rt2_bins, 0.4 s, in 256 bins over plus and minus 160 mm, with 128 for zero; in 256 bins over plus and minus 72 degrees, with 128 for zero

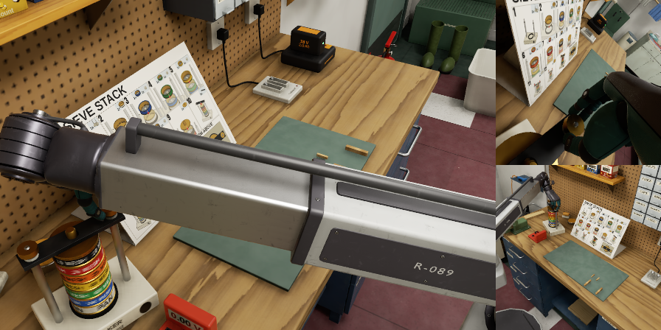R 687 228 238, 1 0 -100, 16 -99 0, 23, tips 14 27 122, 24 65 123, 7 66 122, -8 28 66, -17 31 57. Base. Camera 166 541 794, 46 -62 -64, -80 -60 0

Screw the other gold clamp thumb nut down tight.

0 129 128 128 128 129 155 182 127 124 128 128 131 128 128 131 128 128 127 129 128 127 128 128 128 128
